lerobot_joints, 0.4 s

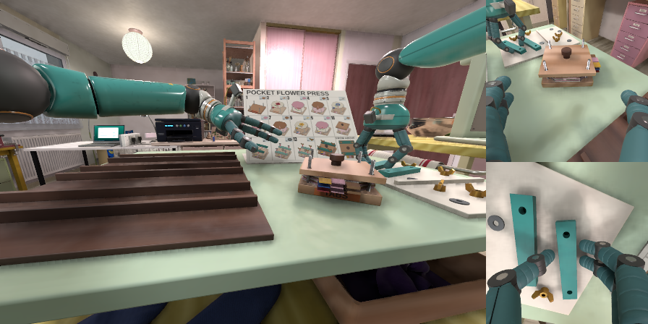R joints 118 64 -92 64 104 -82 -10, 644 -315 826, 0 -1 -100, 83 56 -1, 31, tips 0 -24 145, 12 23 147, -12 23 147. L joints 95 47 -54 69 -44 74 -172, 561 -9 889, -31 -85 -43, -93 37 -7, 126, tips 0 79 143, 12 -77 144, -12 -77 144. Torso joints 352. Base. Camera 184 9 925, 97 9 -23, 9 -100 0
{"right_j1.pos": 117.6, "right_j2.pos": 64.4, "right_j3.pos": -91.6, "right_j4.pos": 64.4, "right_j5.pos": 104.0, "right_j6.pos": -81.9, "right_j7.pos": -9.7, "right_grip.pos": 24, "right_thumb_x.pos": 0.0, "right_thumb_y.pos": -24.3, "right_thumb_z.pos": 145.3, "right_index_x.pos": 11.5, "right_index_y.pos": 23.4, "right_index_z.pos": 146.8, "right_middle_x.pos": -11.5, "right_middle_y.pos": 23.4, "right_middle_z.pos": 146.8, "left_j1.pos": 95.0, "left_j2.pos": 46.9, "left_j3.pos": -53.7, "left_j4.pos": 68.8, "left_j5.pos": -44.0, "left_j6.pos": 74.4, "left_j7.pos": -172.1, "left_grip.pos": 100, "left_thumb_x.pos": 0.0, "left_thumb_y.pos": 78.8, "left_thumb_z.pos": 142.9, "left_index_x.pos": 11.5, "left_index_y.pos": -77.3, "left_index_z.pos": 144.4, "left_middle_x.pos": -11.5, "left_middle_y.pos": -77.5, "left_middle_z.pos": 144.5, "t1.pos": 352.1, "forward.pos": 0.0, "left.pos": 0.0, "turn_left.pos": 0.0}

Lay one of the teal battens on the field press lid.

{"right_j1.pos": 117.6, "right_j2.pos": 64.4, "right_j3.pos": -91.6, "right_j4.pos": 64.4, "right_j5.pos": 104.0, "right_j6.pos": -81.9, "right_j7.pos": -9.7, "right_grip.pos": 15, "right_thumb_x.pos": 0.0, "right_thumb_y.pos": -18.7, "right_thumb_z.pos": 145.3, "right_index_x.pos": 11.5, "right_index_y.pos": 15.6, "right_index_z.pos": 146.9, "right_middle_x.pos": -11.5, "right_middle_y.pos": 15.6, "right_middle_z.pos": 146.9, "left_j1.pos": 95.0, "left_j2.pos": 46.9, "left_j3.pos": -53.7, "left_j4.pos": 68.8, "left_j5.pos": -44.0, "left_j6.pos": 74.4, "left_j7.pos": -172.1, "left_grip.pos": 100, "left_thumb_x.pos": 0.0, "left_thumb_y.pos": 78.7, "left_thumb_z.pos": 142.9, "left_index_x.pos": 11.5, "left_index_y.pos": -77.7, "left_index_z.pos": 144.1, "left_middle_x.pos": -11.5, "left_middle_y.pos": -77.6, "left_middle_z.pos": 144.4, "t1.pos": 352.1, "forward.pos": 0.0, "left.pos": -0.1, "turn_left.pos": 0.0}
